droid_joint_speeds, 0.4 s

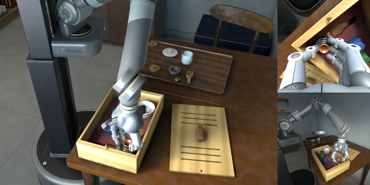R joints 26 53 -50 102 33 62 121, 307 -484 76, -3 3 -100, -56 83 4, 30, tips 0 -27 176, 30 21 177, 0 27 179, -30 21 177. Torso joints 731. Base. Camera 357 -1231 936, -1 77 -64, 100 2 1

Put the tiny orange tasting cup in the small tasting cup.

[0.00, 0.00, 0.00, 0.00, 0.00, 0.00, 0.00, 0.74, 0.000, -0.010, 0.000, 0.000, 0.013, 0.000, 0.000, 0.011, 0.000, 0.000, 0.013, 0.000, 0.000, 0.000, 0.000, 0.000]
